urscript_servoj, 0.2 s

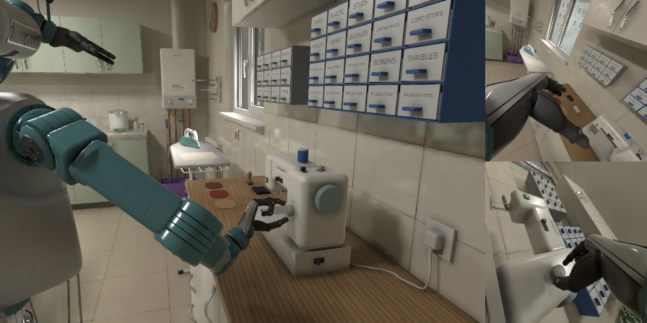R joints 21 62 -58 90 -80 -81 100, 501 -501 169, 70 -71 0, 39 39 84, 18, tips 16 24 124, 15 70 126, 7 45 63. L joints 131 38 -63 122 -99 90 -35, 381 43 601, 40 -79 -47, -87 -49 9, 96, tips 15 12 123, 21 -106 124, 4 -106 125. Torso joints 373. Camera -305 -847 503, 84 50 -21, 51 -86 0
servoj([0.3728, 1.0862, -1.0179, 1.5677, -1.3904, -1.4195, 1.7468]) # right
rq_move(206) # right
set_thumb([0.016, 0.024, 0.124]) # right
set_index([0.015, 0.070, 0.126]) # right
set_middle([0.007, 0.045, 0.063]) # right
servoj([2.2881, 0.6582, -1.1011, 2.1343, -1.7278, 1.5650, -0.6132]) # left
rq_move(0) # left
set_thumb([0.015, 0.012, 0.123]) # left
set_index([0.021, -0.106, 0.124]) # left
set_middle([0.004, -0.106, 0.125]) # left
set_torso([0.373])

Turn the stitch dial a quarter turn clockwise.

servoj([0.3200, 1.1180, -1.0185, 1.6984, -1.3868, -1.4811, 1.6633]) # right
rq_move(176) # right
set_thumb([0.016, 0.015, 0.124]) # right
set_index([0.015, 0.079, 0.126]) # right
set_middle([0.007, 0.044, 0.068]) # right
